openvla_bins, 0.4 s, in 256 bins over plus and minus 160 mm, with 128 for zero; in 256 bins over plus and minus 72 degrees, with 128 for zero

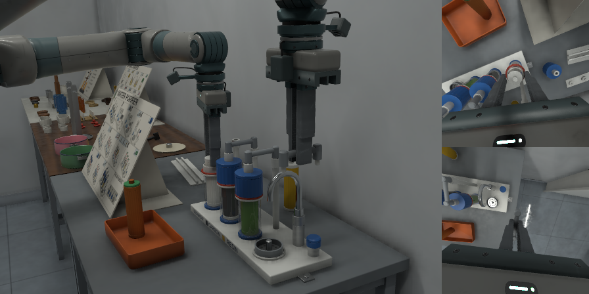R 126 13 727, 4 96 27, 44 23 -87, 10. L -19 25 1099, 3 96 27, -21 -26 94, 48. Base. Camera 468, -4 -96 -27

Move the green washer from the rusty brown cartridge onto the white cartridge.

128 128 128 128 128 128 1 122 91 115 128 128 128 95 128 128 128
